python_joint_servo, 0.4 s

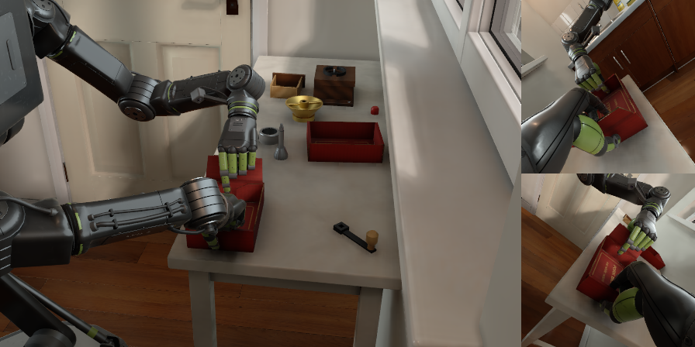R joints 67 34 -83 78 116 -52 -65, 496 -51 21, 1 19 -98, -2 98 19, 0, tips 16 39 123, 16 55 124, 7 46 62, -10 43 56, -22 42 51. L joints 35 24 -21 85 82 -86 -62, 486 109 46, 2 -28 -96, -4 96 -28, 19, tips 15 -23 125, 15 -72 125, 6 -43 74, -10 -40 62, -22 -39 58. Torso joints 391. Base. Camera 719 -895 663, -14 85 -50, 99 17 0
right.servo_j([1.171, 0.594, -1.444, 1.368, 2.017, -0.901, -1.141])
right.gripper.move(0.000)
right.move_thumb(0.016, 0.039, 0.123)
right.move_index(0.016, 0.055, 0.124)
right.move_middle(0.007, 0.046, 0.062)
right.move_ring(-0.010, 0.043, 0.056)
right.move_little(-0.022, 0.042, 0.051)
left.servo_j([0.611, 0.418, -0.374, 1.475, 1.431, -1.504, -1.089])
left.gripper.move(0.019)
left.move_thumb(0.015, -0.023, 0.125)
left.move_index(0.015, -0.072, 0.125)
left.move_middle(0.006, -0.043, 0.074)
left.move_ring(-0.010, -0.040, 0.062)
left.move_little(-0.022, -0.039, 0.058)
torso.move(0.391)
base.move(0.000, 0.000, 0.000)

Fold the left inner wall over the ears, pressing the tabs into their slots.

right.servo_j([1.157, 0.587, -1.450, 1.355, 2.016, -0.901, -1.151])
right.move_thumb(0.017, 0.053, 0.118)
right.move_index(0.018, 0.043, 0.119)
right.move_middle(0.007, 0.045, 0.063)
left.servo_j([0.628, 0.418, -0.430, 1.463, 1.363, -1.515, -1.067])
left.gripper.move(0.000)
left.move_thumb(0.017, -0.051, 0.116)
left.move_index(0.018, -0.046, 0.118)
left.move_middle(0.006, -0.043, 0.070)
left.move_ring(-0.010, -0.042, 0.060)
left.move_little(-0.021, -0.040, 0.055)
